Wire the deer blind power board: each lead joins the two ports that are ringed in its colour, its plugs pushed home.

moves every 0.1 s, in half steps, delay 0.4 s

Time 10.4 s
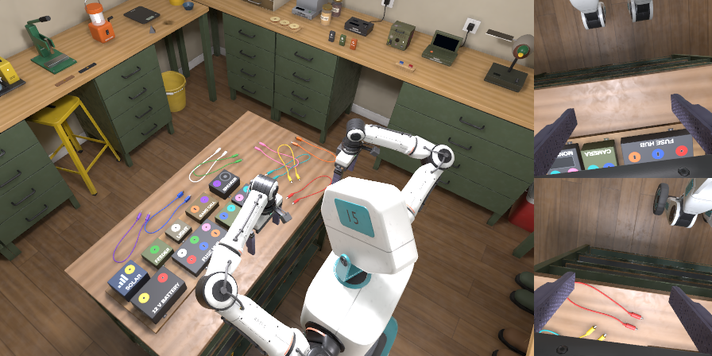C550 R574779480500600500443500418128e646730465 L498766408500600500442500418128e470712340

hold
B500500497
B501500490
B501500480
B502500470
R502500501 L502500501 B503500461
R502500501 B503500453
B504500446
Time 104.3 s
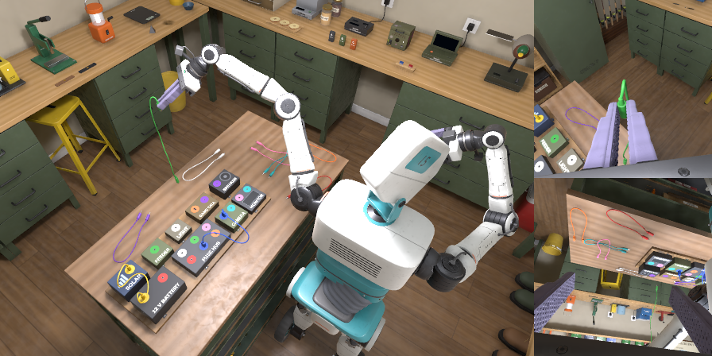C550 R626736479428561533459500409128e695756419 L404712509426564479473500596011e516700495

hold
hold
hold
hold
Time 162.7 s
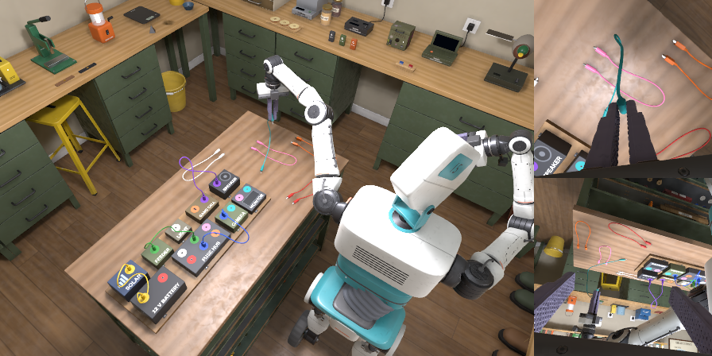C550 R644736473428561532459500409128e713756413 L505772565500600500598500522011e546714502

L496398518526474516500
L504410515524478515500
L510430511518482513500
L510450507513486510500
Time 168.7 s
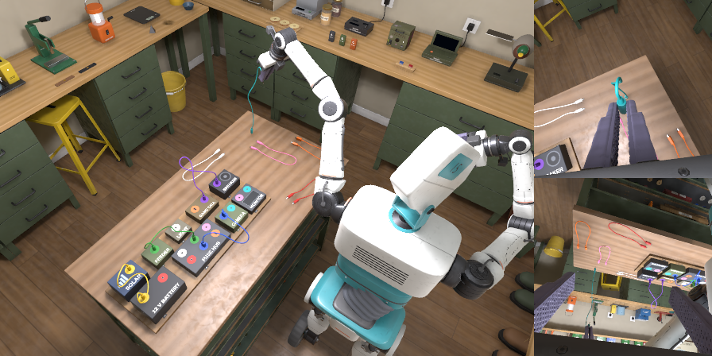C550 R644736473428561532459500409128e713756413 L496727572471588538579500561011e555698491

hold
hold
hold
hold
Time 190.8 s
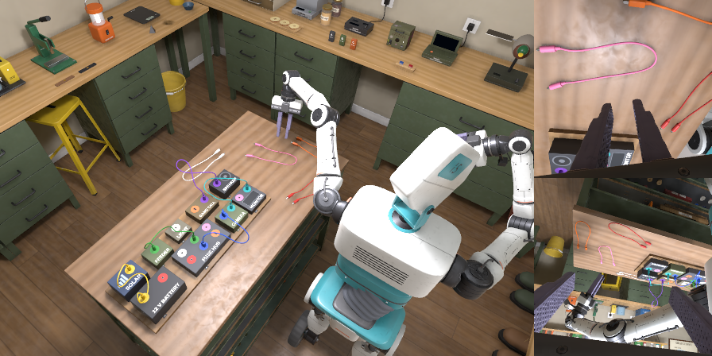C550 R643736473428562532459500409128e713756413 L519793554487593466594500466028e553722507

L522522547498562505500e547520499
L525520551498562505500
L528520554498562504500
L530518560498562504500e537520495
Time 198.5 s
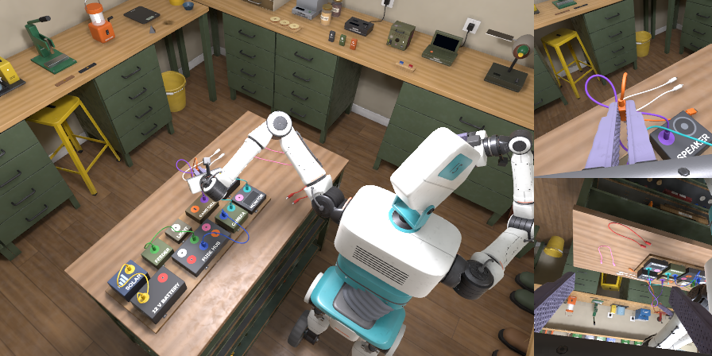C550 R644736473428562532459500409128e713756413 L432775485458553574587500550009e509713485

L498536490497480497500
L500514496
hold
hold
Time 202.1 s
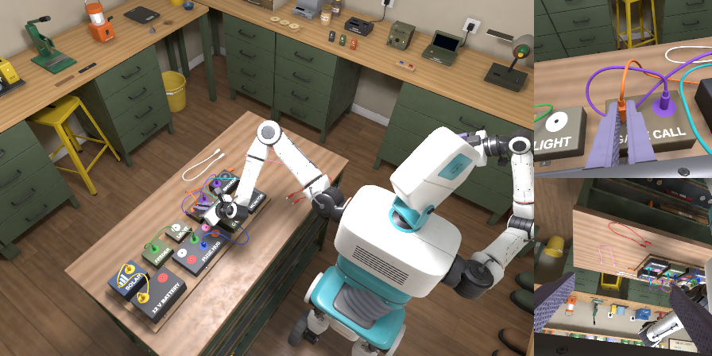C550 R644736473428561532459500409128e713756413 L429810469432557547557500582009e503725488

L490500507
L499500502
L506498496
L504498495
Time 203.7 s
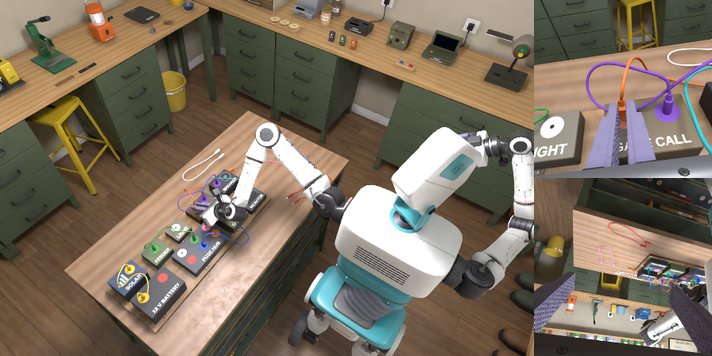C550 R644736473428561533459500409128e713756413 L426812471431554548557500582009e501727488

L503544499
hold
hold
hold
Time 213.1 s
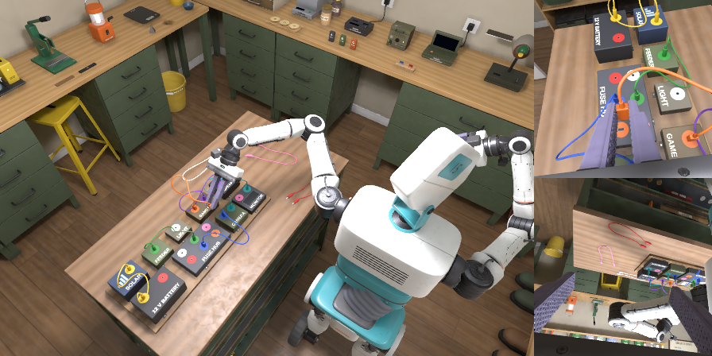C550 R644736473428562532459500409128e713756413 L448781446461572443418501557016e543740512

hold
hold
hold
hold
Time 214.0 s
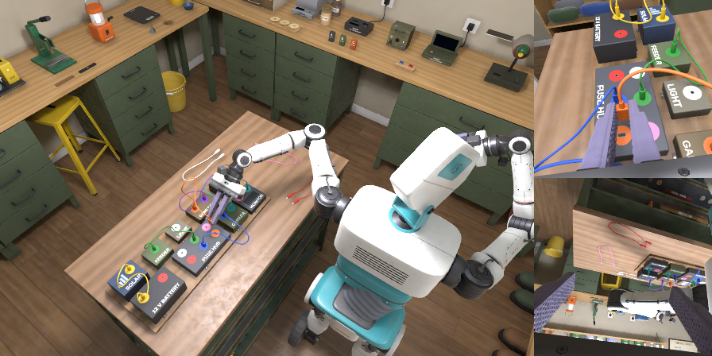C550 R644736473428561532459500409128e713756413 L447797442456563436418500557016e547753514

L505536498
L502526501
L500520500
L500518500
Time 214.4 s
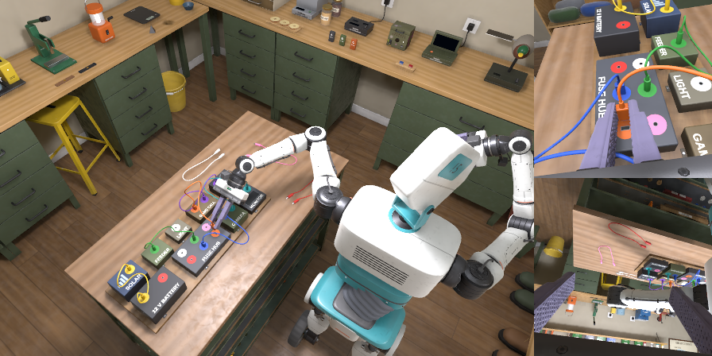C550 R644736473428562532459500409128e713756413 L449805441455561435418500557016e549756514

L500516500
L500518500
L500524500501498498500
L500528500
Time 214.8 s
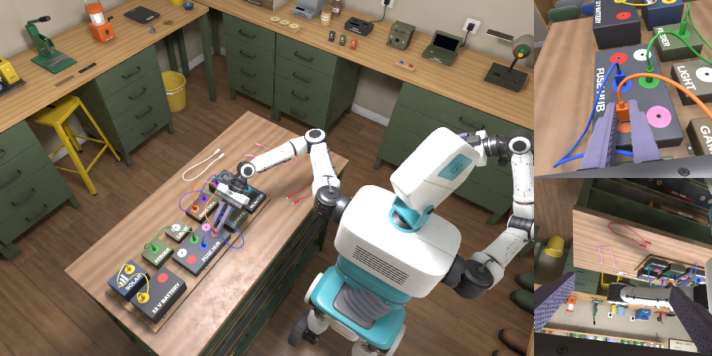C550 R644736473428561532459500409128e713756413 L450811441455561435418500557016e549760514

L500528500
L502534501
L502540501
L501546503
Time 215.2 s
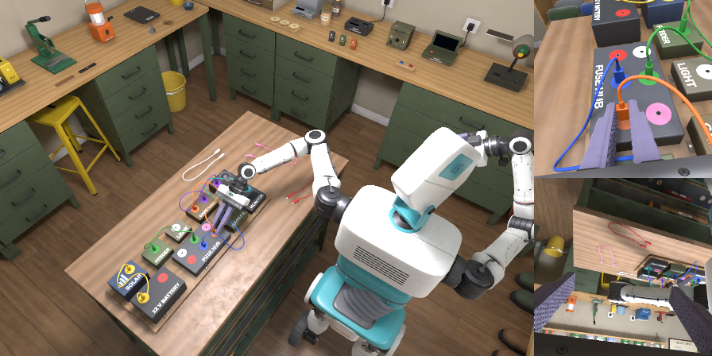C550 R644736473428561532459500409128e713756413 L450813441454560435418499557016e549761513

L502548501
hold
L502548501
hold
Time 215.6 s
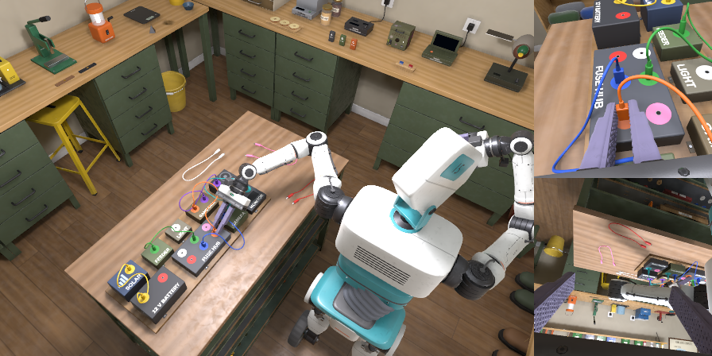C550 R645736473428561533459500409128e713756413 L450813441453558434418499557016e550763513

L502544501
L502522501504498495500
L502502501501498498512
L500498500
L500496500
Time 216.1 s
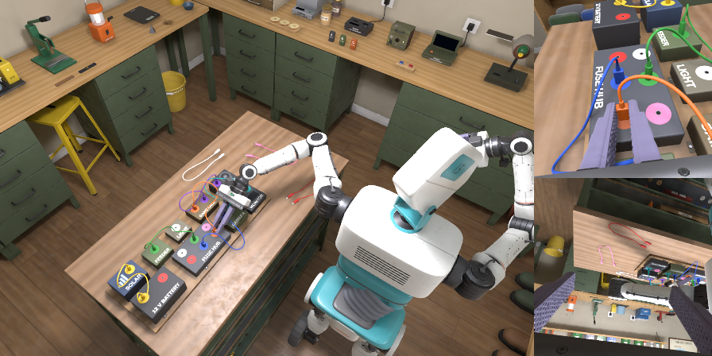C550 R645737473428561533459500409128e713756413 L450813441452557433418499557016e551764513

hold
L500496500499500502500
L502500501
L503498503
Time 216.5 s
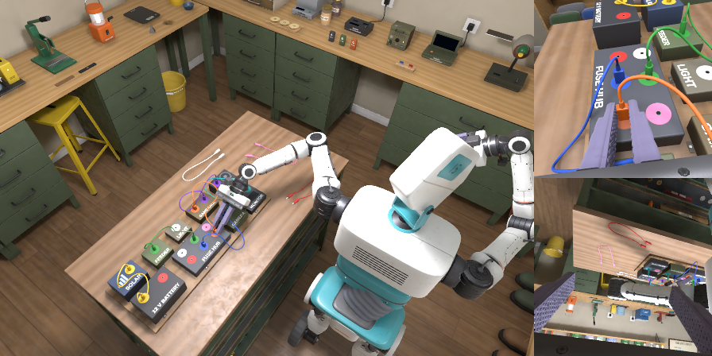C550 R643736473428562532459500409128e713756414 L450813441453558433418499557016e551764513

L510484516498500499500
L519466531499502497500
L527436543505506494500
L530412544512510488500
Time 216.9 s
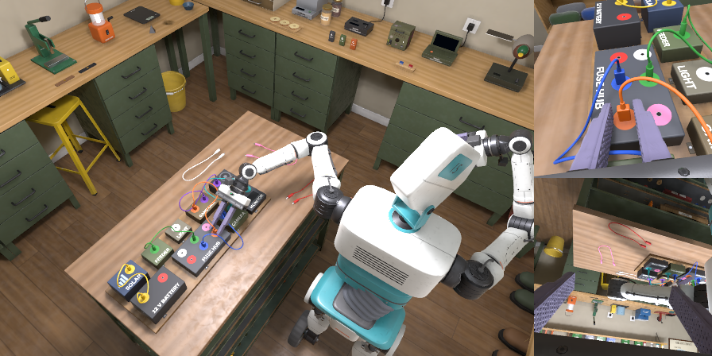C550 R644736473428561532459500409128e713756414 L450812441453558433418498557028e551763513

L527402538522518479500
L518402528529526474500
L511402518528532471500
L507402514524536471500
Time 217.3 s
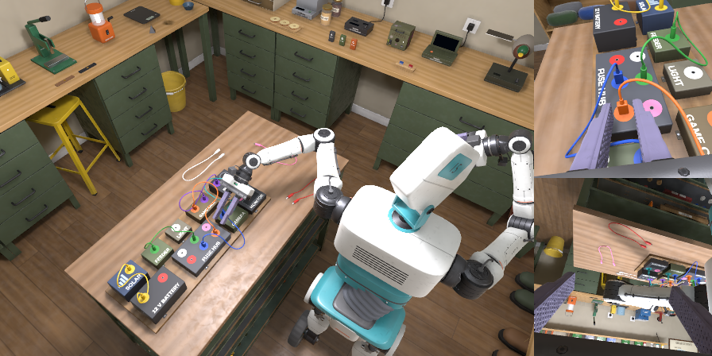C550 R644736473428562532459500409128e713756413 L455801449453561437420500560028e557759514

L506406525522540471500e483372440
L510416540518542471500e485390436
L516438558513544471500e491420443
L520464577511548472500e493442453
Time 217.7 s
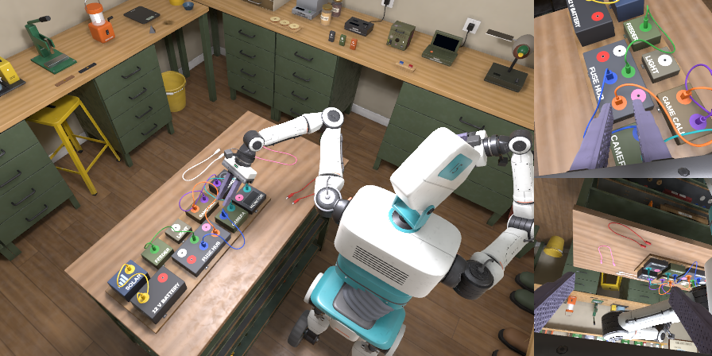C550 R644736473428561532459500409128e713756414 L459779455456581462435500576028e559729509

L522486587509550471500
L523500590506550472500
L522510587503550473500
L521516584503552475500
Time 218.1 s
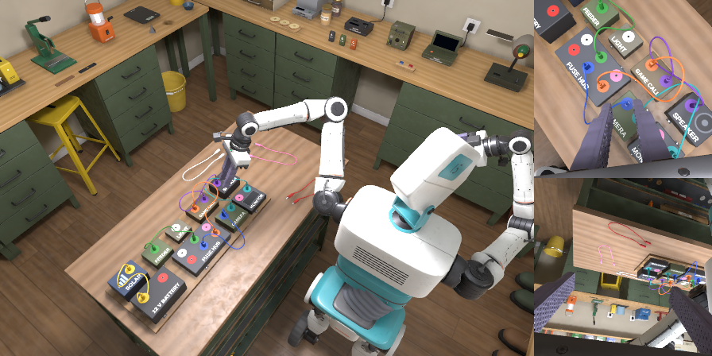C550 R644736473428561532459500409128e713756413 L462763465468594486463501593028e556704496

L521520580500554476500
L520522577497556477500
L521524575494556480500
L520524573493556481500
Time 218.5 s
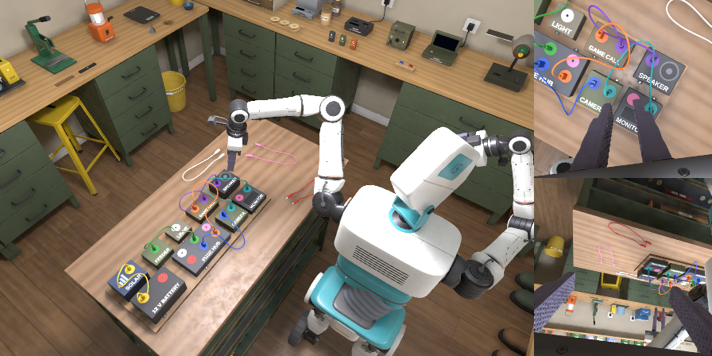C550 R644736473428561532459500409128e713756413 L467763485486599499502501600028e552697489

L518526572492558483500
L518526567491558485500
L516526567490558489500
L517526565489560491500
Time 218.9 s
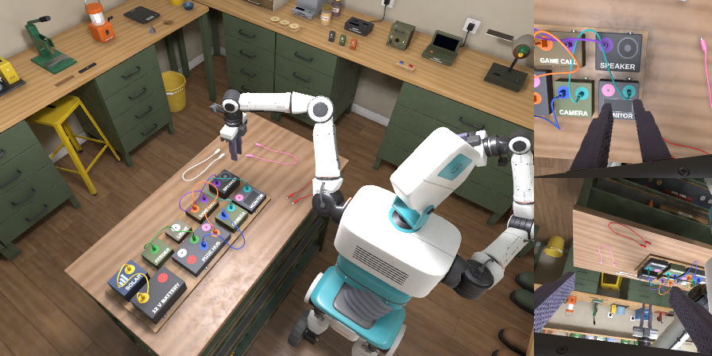C550 R644736473428561532459500409128e713756413 L471768502503600497544502590028e544697488

L518526563489560491500
L516526562490560493500
L517528560489560495500
L517528558488560497500
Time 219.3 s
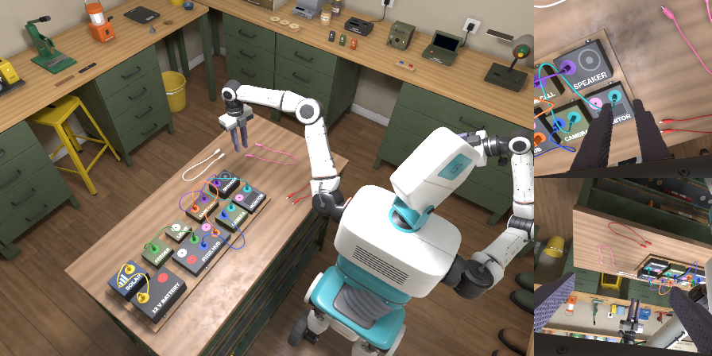C550 R644736473428561533459500409128e713756413 L475773517510598485580501560028e536703492

L518526552489560500500
L520526544491560500500
L521526540493562501500
L521526540493562501500
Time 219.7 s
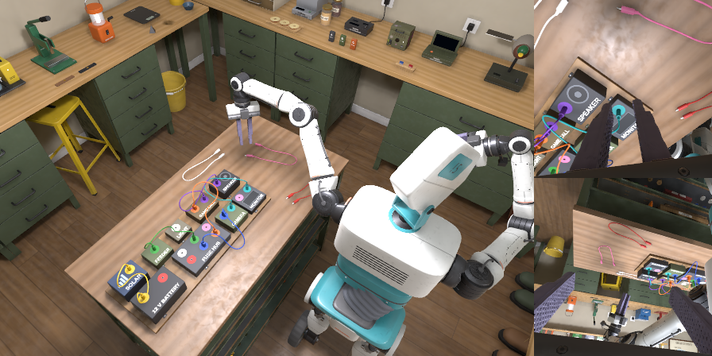C550 R644736473428561533459500409128e713756413 L479779531504596472599501517028e532713499

L517528545492562503500e534514513
L513528550492562503500
L509528552494562504500
L507528558496562505500
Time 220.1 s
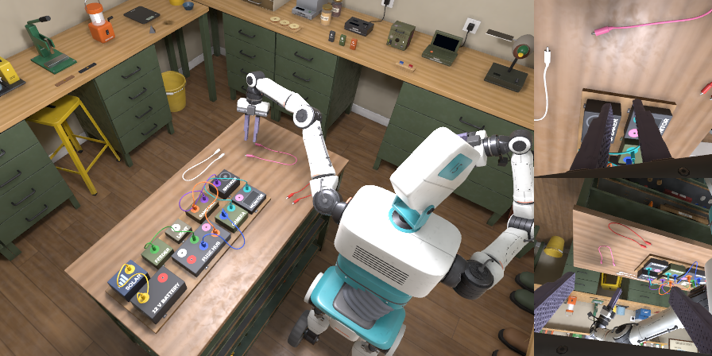C550 R644736473428562532459500409128e713756413 L483785541488593466595501469028e537720504

L508528561498562505500
L505528562498562505500
L508530554498562505500
L510530546499562506500
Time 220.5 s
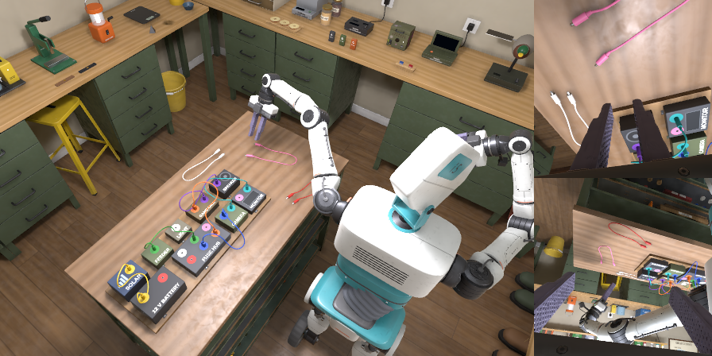C550 R644736473428562532459500409128e713756413 L486792552470591471570500428028e544724507

L510530540500562504500
L511532538500562504500
L510530535500558504500e513470486
L508528530501552503500e499472487
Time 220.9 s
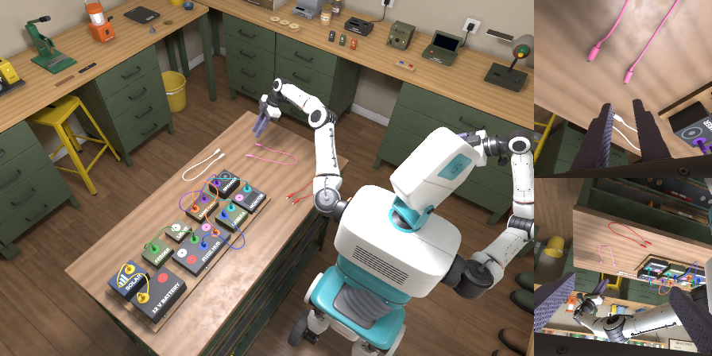C550 R643736473428562532459500409128e713756413 L488798565455589487528500404028e552726509

L506524525502542501500
L503518517502530501500
L503508508502516501500
L501502503
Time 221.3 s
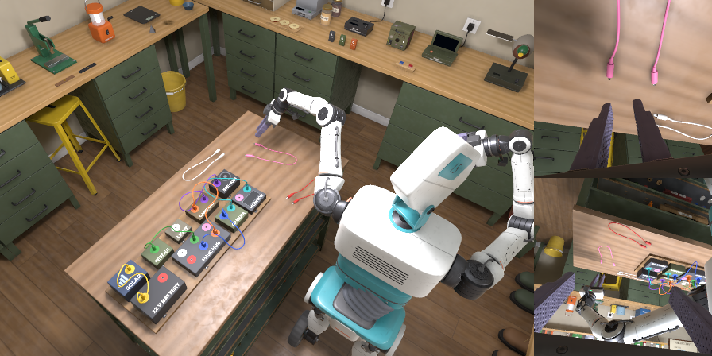C550 R644736473428562532459500409128e713756413 L490805573451587508483500401028e558721506

hold
hold
hold
hold
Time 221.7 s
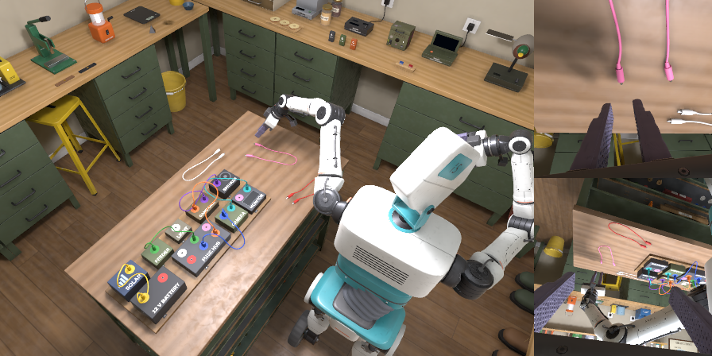C550 R644736473428562532459500409128e713756413 L491808576453586519464501407028e557718505

L496526500504502515500
L494550499510502531500
L496560500512502532500
L497556501510502526500
L498548499506500516500
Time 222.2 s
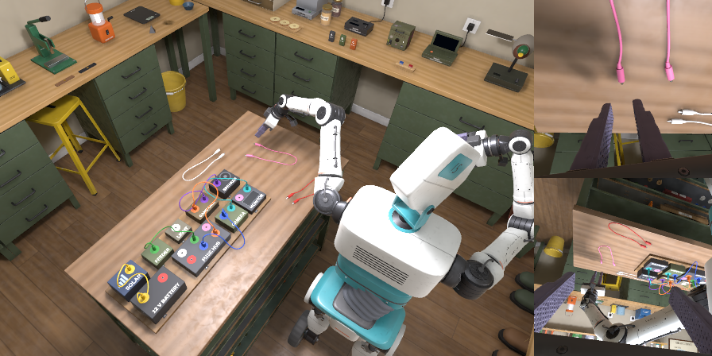C550 R643736473428562532459500409128e713756413 L490809576452586519464501407028e557718505

L501538498
L500528500
L500520500
L500510500
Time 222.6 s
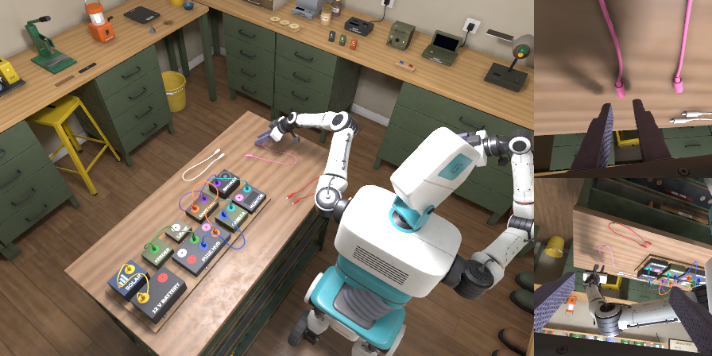C550 R644736473428562532459500409128e713756413 L490822576435571526463499407028e573733508

hold
L500502500500500500472
hold
hold
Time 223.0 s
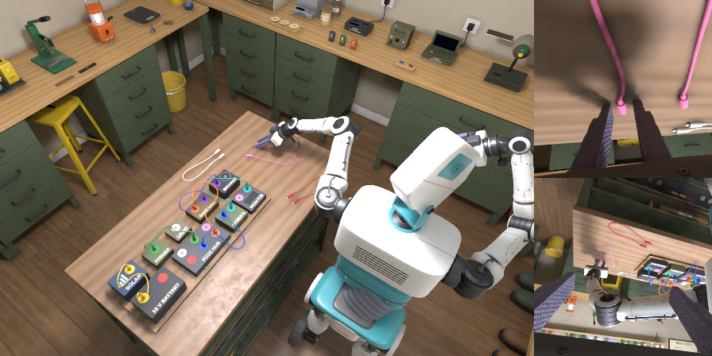C550 R644736473428562532459500409128e713756413 L490827576434571526463500407028e574739509

hold
hold
hold
hold
hold
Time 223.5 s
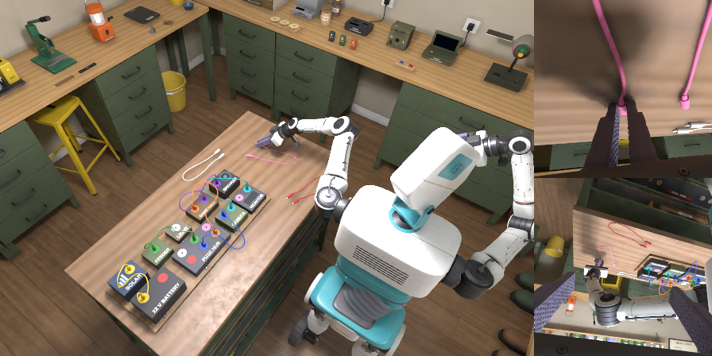C550 R644736473428561532459500409128e713756413 L490827576434571526463500407011e574739509

L494472495500498500500
L489442491499492497500
L483416484499476493500
L474404475496460489500
L469404471497452488500
L463408466498450486500
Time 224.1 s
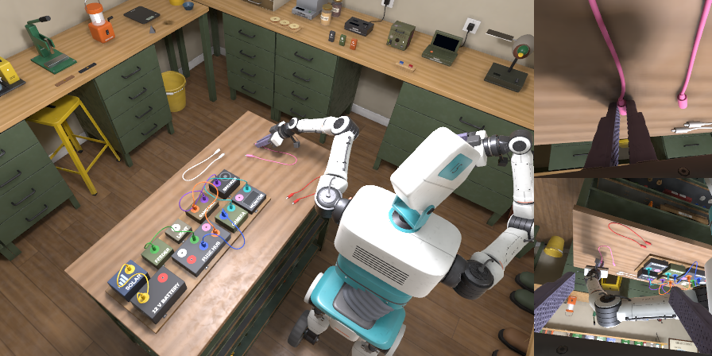C550 R644736473428562532459500409128e713756413 L489825575434571526464500407011e574738509

L461414460500450485500
L461420456501448483500
L465424447504446482500
L471430438504448482500
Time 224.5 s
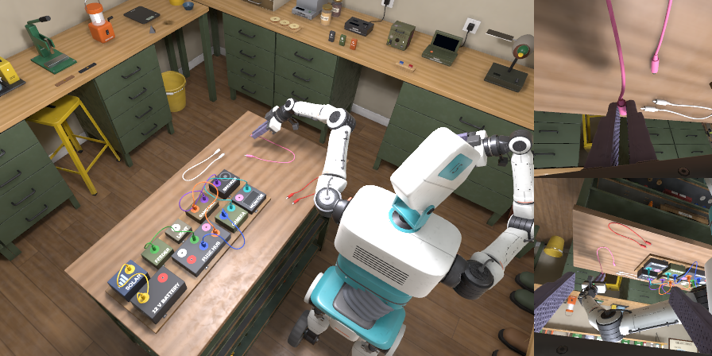C550 R644736473428561532459500409128e713756413 L484805570435576507490500401011e567727508

L479436429506448483500
L486440424509448484500
L490444425512448483500
L491448428513446482500
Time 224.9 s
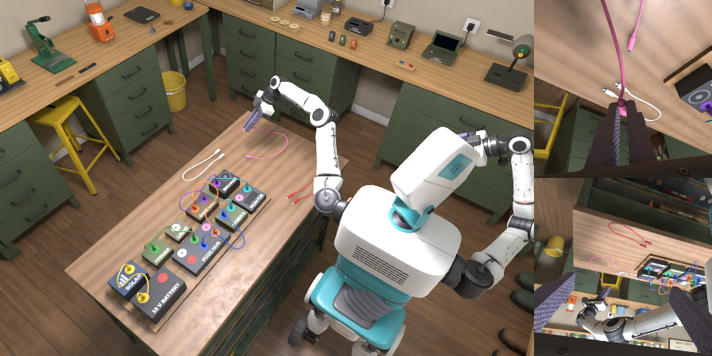C550 R644736473428561532459500409128e713756413 L476787561448584485529501404011e550723507

L487452431514444484500
L488456433517444488500
L496458432520444489500
L500458428522446490500
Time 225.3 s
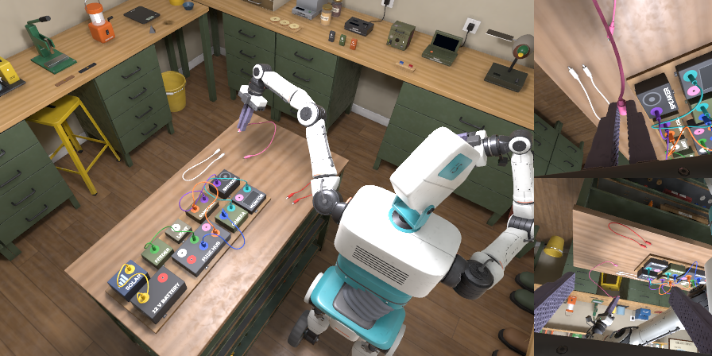C550 R644736473428561532459500409128e713756413 L472773545469592475565501424011e539715502

L501462426521446492500
L500466428522444495500e517442442
L500470428522444499500e531450450
L501474426523446502500e547466469
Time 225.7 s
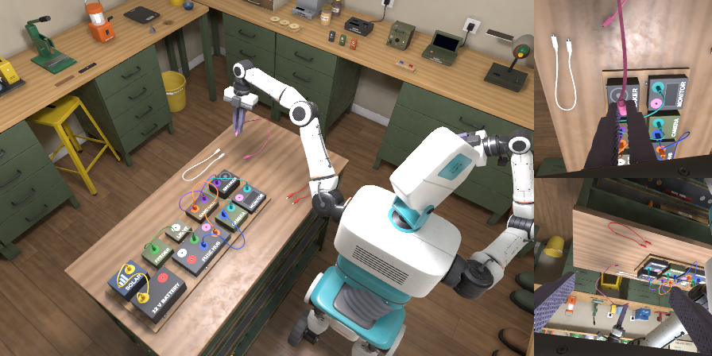C550 R643736473428561532459500409128e713756413 L470763529490597479591500458011e532705493

L501482426524446504500e557480486
L501496430524446506500e556484488
L502524448523446508500e555490494
L502552466522444510500
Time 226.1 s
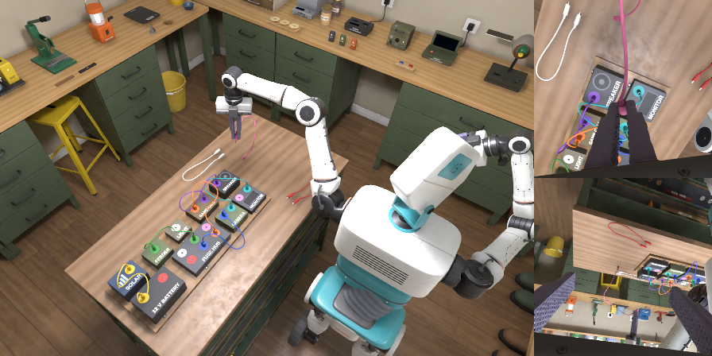C550 R643736473428562532459500409128e713756413 L470755513500600496600500501011e537692481

L501566478520444514500
L501570487520444518500
L502570490520444520500
L503570488517446521500
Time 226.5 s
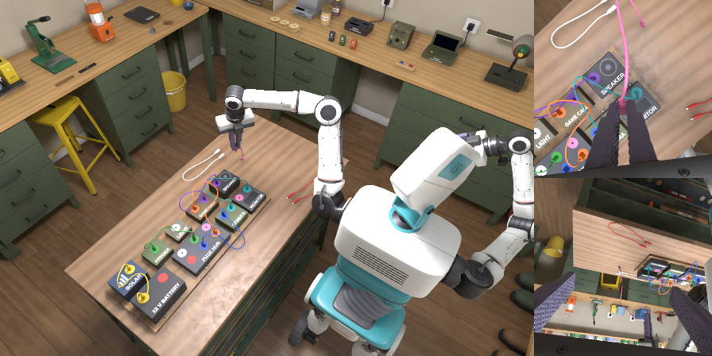C550 R644736473428562532459500409128e713756414 L470755498493599515591500542011e549688477

L503568488514446522500
L503566488511444525500
L500566489508444526500
L499564493507444527500
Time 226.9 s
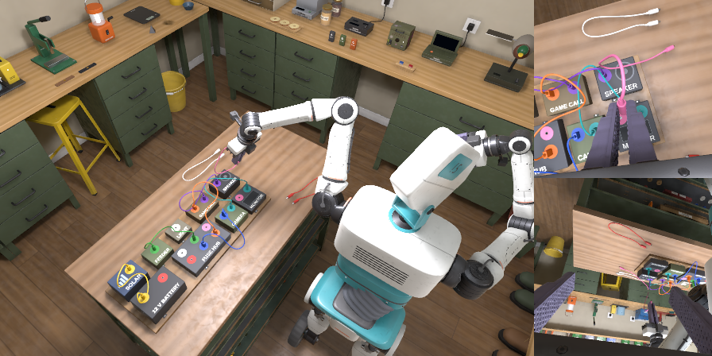C550 R644736473428562532459500409128e713756413 L471770495472593524564500576011e563692482

L499558493504450526500
L502550490501456522500
L506540487501464518500
L505530489501474513500
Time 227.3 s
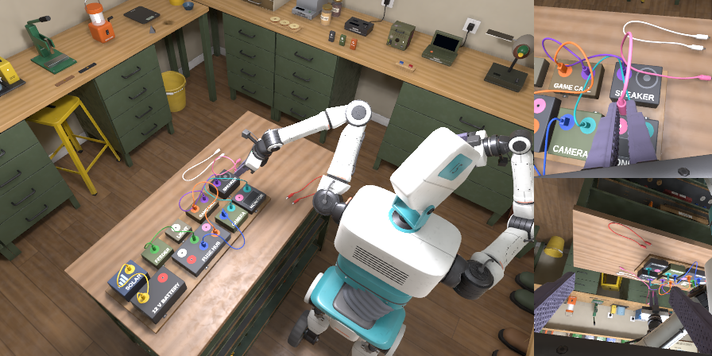C550 R644736473428562532459500409128e713756413 L471785492447583514526500596011e578706492

L502516495501486507500
hold
L500500500
hold
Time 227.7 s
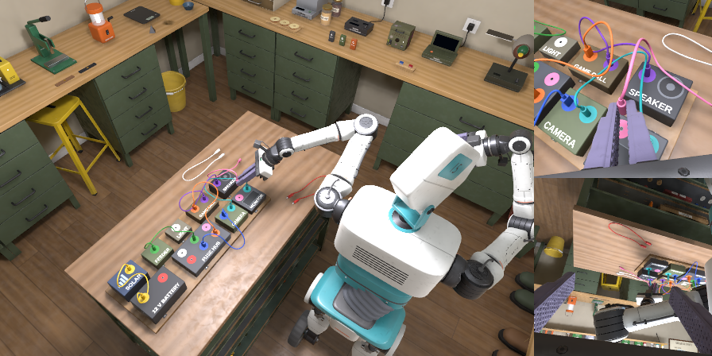C550 R644736473428562532459500409128e713756413 L471797490431572494492501600011e591730500

L500504500e498490499
L502520495e493494501
L504538491
L502546490
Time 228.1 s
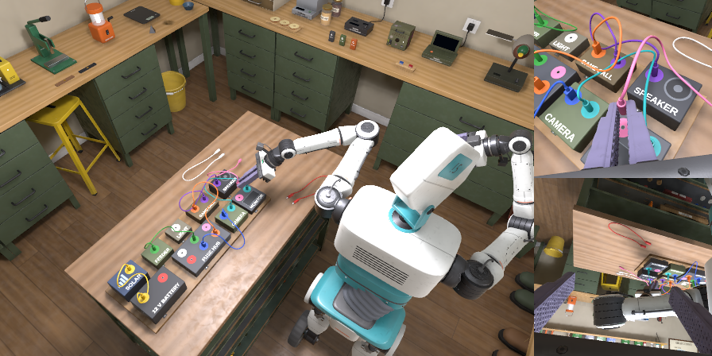C550 R644736473428562532459500409128e713756413 L472799489429570490486500599011e593736500

L501544492
L502534496
L501524498
L500520500
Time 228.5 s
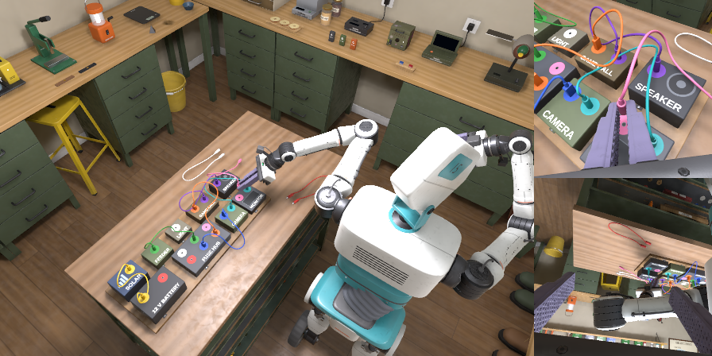C550 R644736473428561532459500409128e713756413 L472803488429570490486500599011e592735501

L500518500
L502516501
L500516500
L500518500
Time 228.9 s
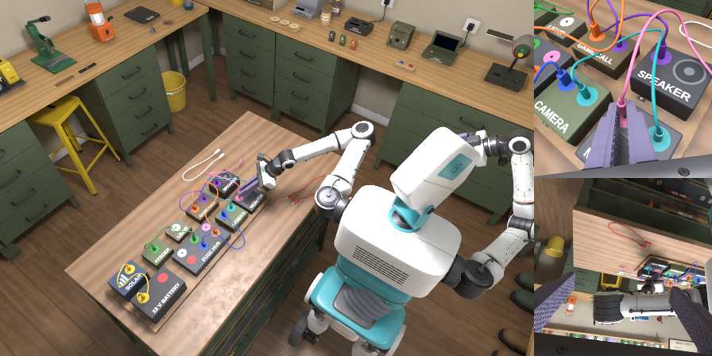C550 R644736473428561532459500409128e713756413 L472811487429570490486500599011e591739502

L502522501
L502526501
L504526500
L504534500
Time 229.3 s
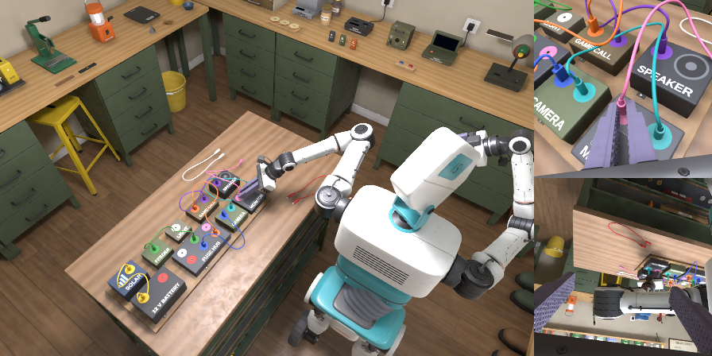C550 R644736473428561532459500409128e713756413 L472814487428569490486500599011e591743503

L504540500
hold
hold
L504520502500500491500e491490505
